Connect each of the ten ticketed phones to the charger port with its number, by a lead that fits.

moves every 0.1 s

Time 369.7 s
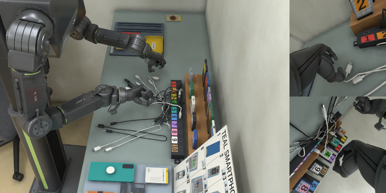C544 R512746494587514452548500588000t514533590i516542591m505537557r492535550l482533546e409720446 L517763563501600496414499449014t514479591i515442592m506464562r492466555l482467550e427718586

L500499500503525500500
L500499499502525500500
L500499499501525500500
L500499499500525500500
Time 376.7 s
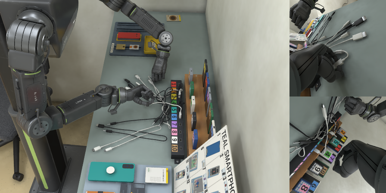C544 R512746494587514452548500588000t514533590i516542591m505537557r492535550l482533546e409720446 L517775559503600498535501594005t514474590i515449591m506464561r492466555l482467549e468694607

Lt501495498i501505498m500500497l501500498
Lm500500497r500500498l501500498
Lr500500498
Lm500500497r500500498l500500498
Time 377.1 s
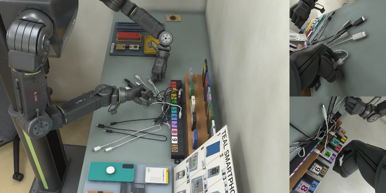C544 R512746494587514452548500588000t514533590i516542591m505537557r492535550l482533546e409720446 L517775559503600498535501594004t515473590i516450591m506464557r492466551l483467546e468694607

hold
Lt500495498m500500497r500500498l500500498
hold
L499500500t501494498i501507498m500499498r500500498l500499498
L499498500t501493498r500499498
L500497502501496500500m500499499
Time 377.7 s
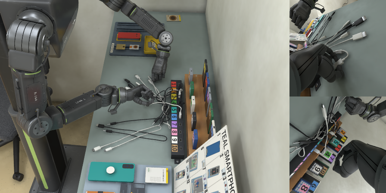C544 R512746494587514452548500588000t514533590i516542591m505537557r492535550l482533546e409720446 L517775559503600498535501594004t515473590i516450591m506463553r492466549l482466544e468694607

L501497505501488500500i501507497l500499499
L502497507500481500500t500492497i501508496r500499499
L502497508500477500500
L501497508500476500500
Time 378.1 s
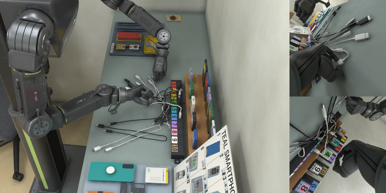C544 R512746494587514452548500588000t514533590i516542591m505537557r492535550l482533546e409720446 L518774561503600499522500597004t515473590i515450592m506463552r492465547l482465543e465694610

L502498508500475500500
L501499509500475500500e487494515
L501499508500475500500e488493515
L500499509500475499500
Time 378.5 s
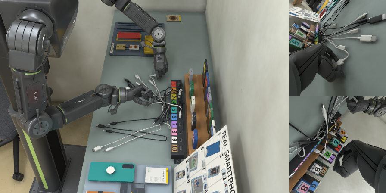C544 R512746494587514452548500588000t514533590i516542591m505537557r492535550l482533546e409720446 L519774564503600500491500600004t515473590i515450592m506463552r492465547l482465543e461692615

L499499508500475499500
L499499508500475499500
L499499508499476500500
L499499507499476500500
